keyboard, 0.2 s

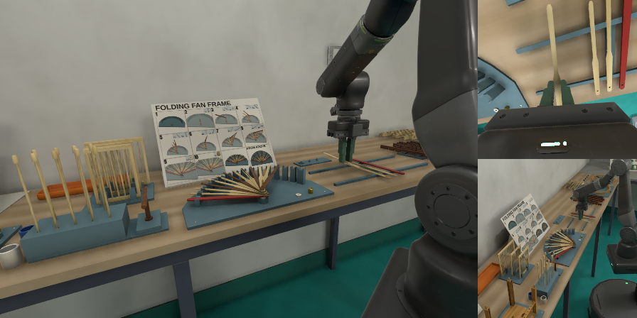R 328 208 684, -1 100 0, 98 1 18, 13. Base. Camera 266, -2 27 96, 100 6 0

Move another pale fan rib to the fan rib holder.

> d35 f15 w14 q6 x5
